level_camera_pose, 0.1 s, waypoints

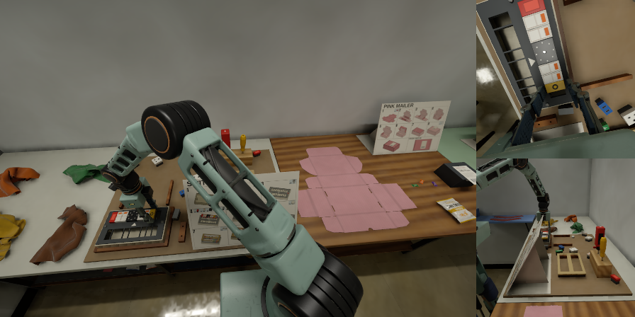R -365 697 351, 0 100 0, -9 0 100, 53. Base. Camera 780, 0 73 69, 100 0 0
R409674338500600500491500600053 B500500500

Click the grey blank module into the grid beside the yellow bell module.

R409671338500600500490500600053 B500499500
